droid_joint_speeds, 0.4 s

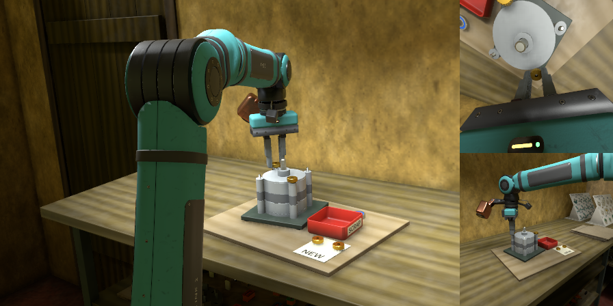R joints -14 13 88 0 79 -25, 763 181 127, 0 0 -100, -64 77 0, 20. Camera -375 -445 509, 80 54 -26, 54 -84 -7

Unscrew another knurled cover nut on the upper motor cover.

[0.00, 0.00, 0.00, 0.01, 0.00, -2.09, 1.00]
